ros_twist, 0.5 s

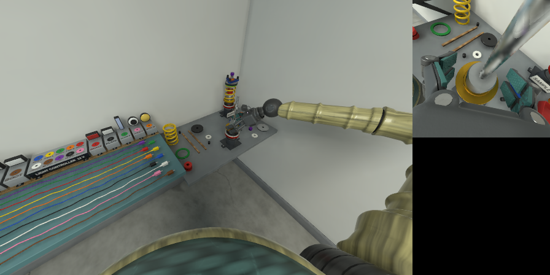R 736 -285 865, 45 62 -65, 82 -58 1, 99. Base. Camera 132 -17 1342, 73 -14 -67, -19 -98 0

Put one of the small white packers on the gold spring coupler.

twist: {linear: {x: -0.062, y: -0.126, z: 0.037}, angular: {x: -0.01, y: 0.02, z: -0.07}}
gripper: {position: 0.099}
cmd_vel: {linear: {x: 0.000, y: 0.000}, angular: {z: 0.000}}
